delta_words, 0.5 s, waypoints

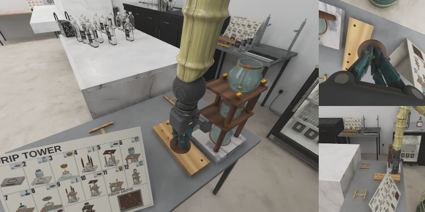R 76 437 332, 0 100 2, -83 1 -56, 7. Camera 1382, 0 64 77, 100 0 0

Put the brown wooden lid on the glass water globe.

R right 64 up 175 away 42 tipaway 0 close 7
